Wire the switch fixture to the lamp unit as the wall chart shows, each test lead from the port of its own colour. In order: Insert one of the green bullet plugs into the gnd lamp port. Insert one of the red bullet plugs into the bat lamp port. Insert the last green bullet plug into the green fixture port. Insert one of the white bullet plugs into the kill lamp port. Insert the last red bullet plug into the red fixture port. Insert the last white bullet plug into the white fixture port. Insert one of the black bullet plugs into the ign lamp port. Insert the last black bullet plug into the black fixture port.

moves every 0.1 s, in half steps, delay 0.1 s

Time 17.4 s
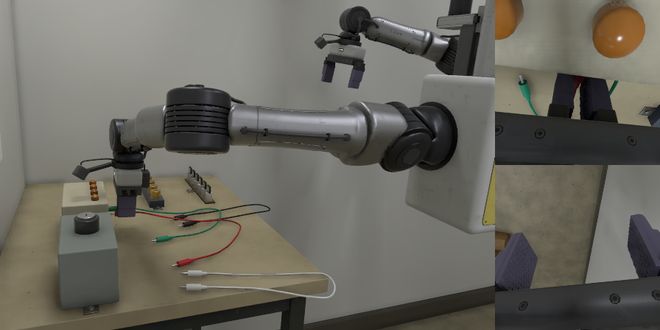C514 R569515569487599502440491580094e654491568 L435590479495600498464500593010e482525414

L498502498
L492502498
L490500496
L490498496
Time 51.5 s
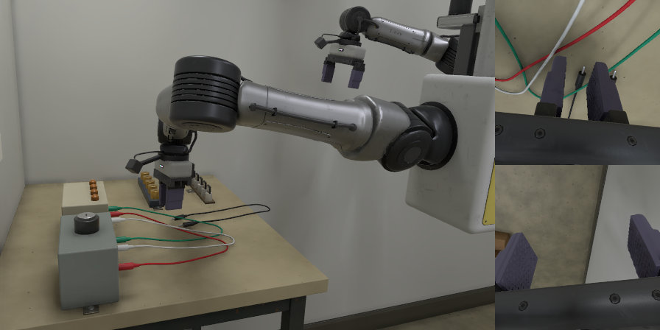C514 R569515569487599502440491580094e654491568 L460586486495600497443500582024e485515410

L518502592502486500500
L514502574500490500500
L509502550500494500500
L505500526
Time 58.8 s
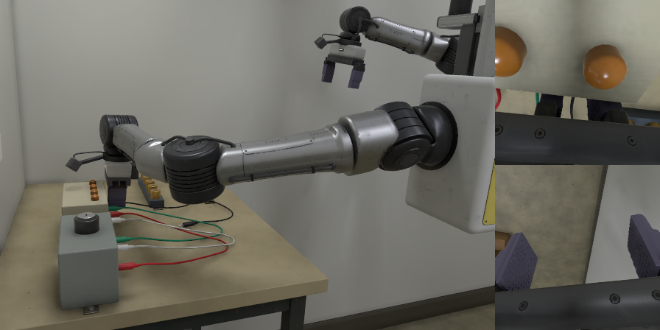C514 R569515569487599502440491580094e654491568 L425590495495600498464500593024e479549433

L536466503500498500500
L564478492500492500500
L587492480500488500500
L601500475500486498500
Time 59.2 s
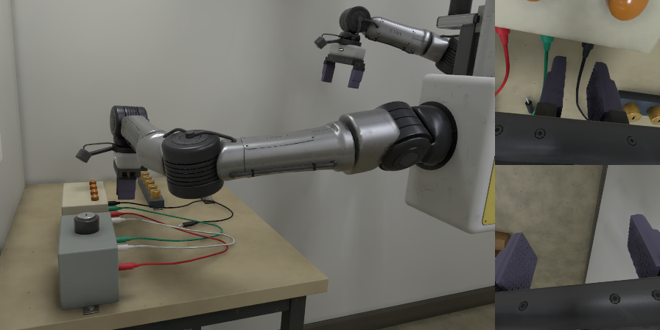C514 R569515569487599502440491580094e654491568 L432585496495600498462500592024e479544428

L605504475500486498494
L605504475500486498500
L589514478502486498500
L562532486502490498500
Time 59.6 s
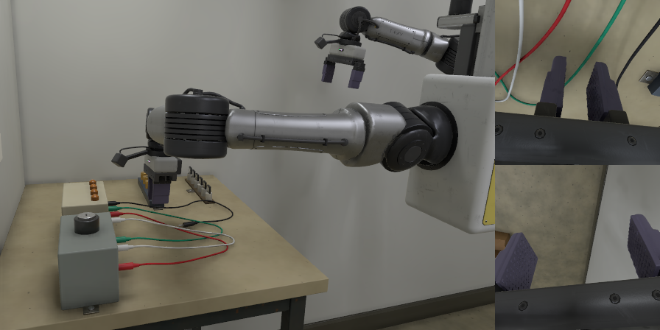C514 R569515569487599502440491580094e654491568 L454585490495600497453500588024e482525415

L534540493
L514534498
L502522500
hold
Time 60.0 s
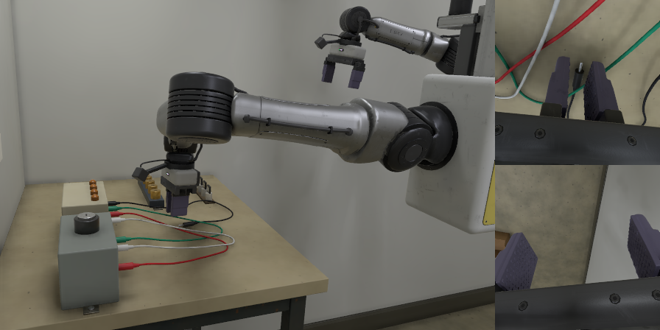C514 R569515569487599502440491580094e654491568 L462592488495600498449500586018e483520414

hold
hold
L500500500
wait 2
L500512500500498500500
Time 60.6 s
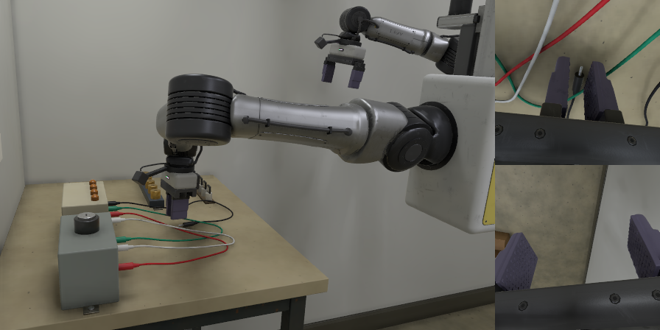C514 R569515569487599502440491580094e654491568 L462593488495600498449500586018e482521414

L500522500
L500526500
L498524502
L496520506
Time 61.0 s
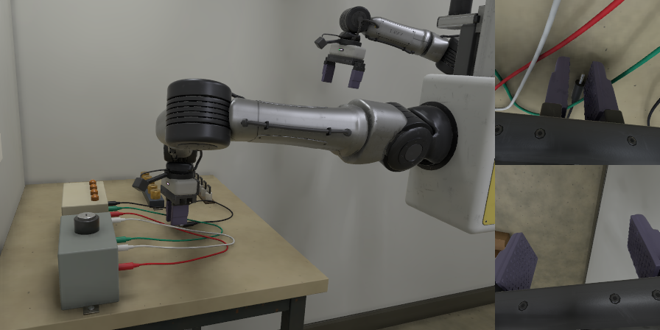C514 R569515569487599502440491580094e654491568 L462598488496600498448500586018e482523415

L496516508
L502510510
L508508510
L518504512
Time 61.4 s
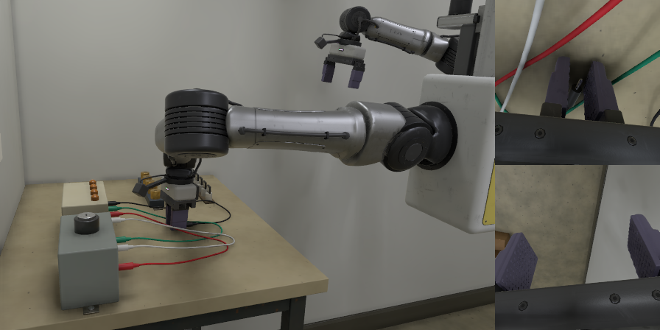C514 R569515569487599502440491580094e654491568 L462601490496600498448500585018e481527416

L524502517
L528500519
L530502519
L526500515
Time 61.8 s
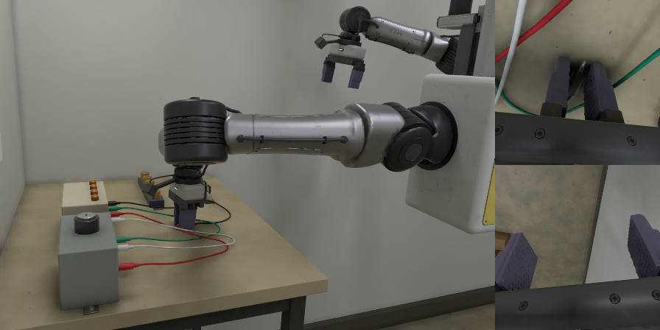C514 R569515569487599502440491580094e654491568 L467601493495600498448500585018e481530417

L520502513
L514502508
L508502504
hold
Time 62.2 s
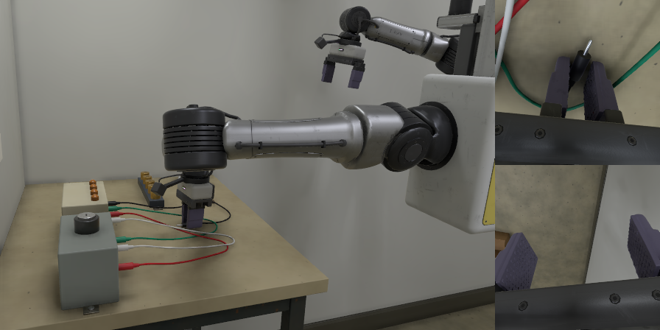C514 R569515569487599502440491580094e654491568 L471601495495600498448500585018e480533418

hold
hold
L500502498500508500500
L498502496500514500481
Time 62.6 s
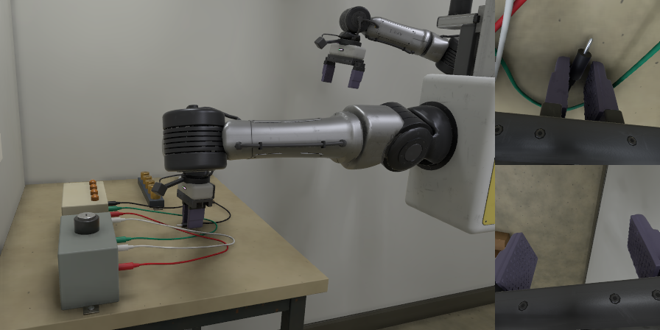C514 R569515569487599502440491580094e654491568 L471601496495600498450499587018e480533418

L498502494498510500500
L498502494498504500500
hold
hold
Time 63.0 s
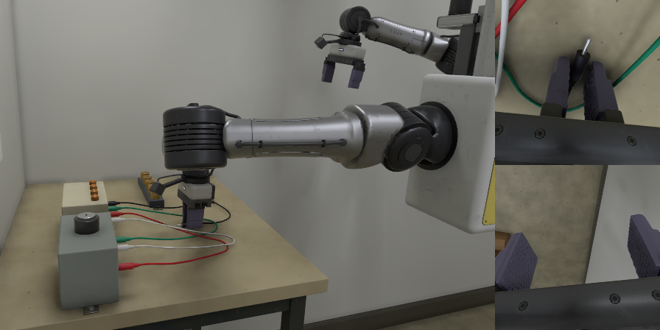C514 R569515569487599502440491580094e654491568 L471601495496600498454500589016e480533418

hold
L500498500
L500478500
L498452498
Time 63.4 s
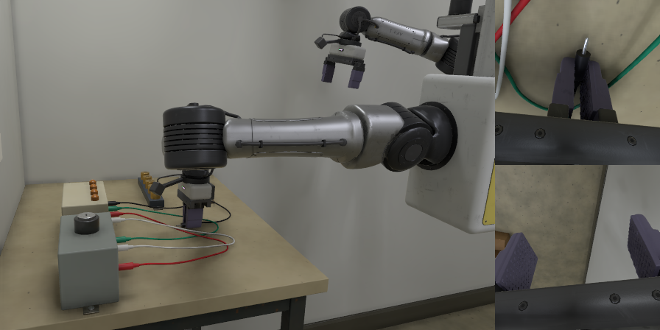C514 R569515569487599502440491580094e654491568 L471601495496600497454500589010e480533418

L496430490
L495422476
L491444446500502500500e525406461
L486476416500504500500e539392449
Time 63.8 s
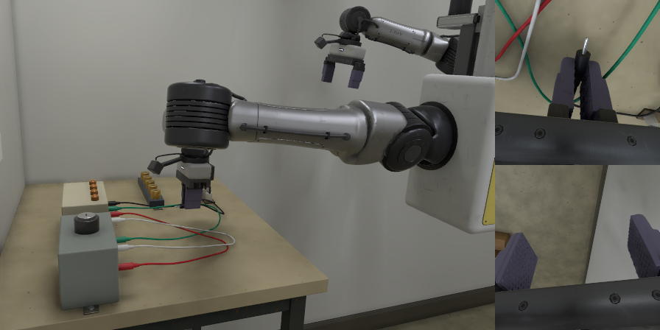C514 R569515569487599502440491580094e654491568 L470587491495600498454500589010e482523415

L483494398500506500500
L483500396500506500500
L483500398500506500500
L483500398
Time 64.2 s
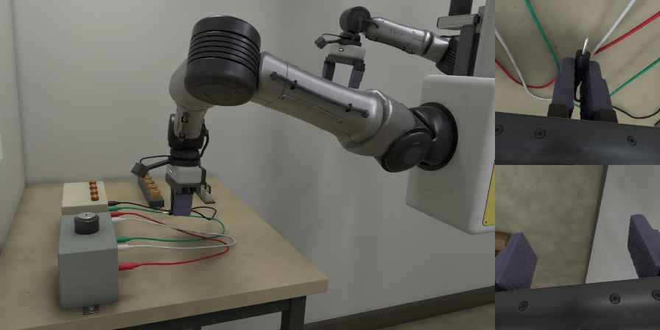C514 R569515569487599502440491580094e654491568 L466585468495600498459500591010e494499402

L483500398500504498500
L483500398500504500500
L483500398500506500500
L483500400
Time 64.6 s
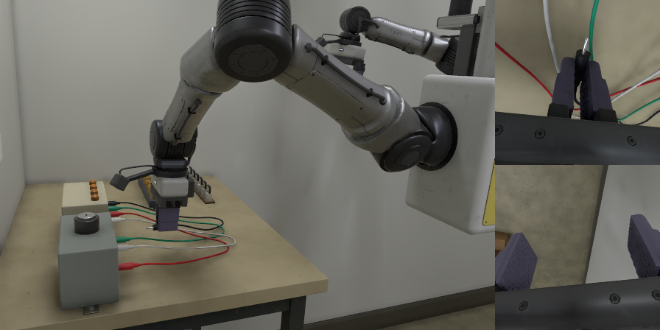C514 R569515569487599502440491580094e654491568 L463585448495600499461499592010e501492396

L482502408498504500500
L484508422498504500500
L483520452
L483528478
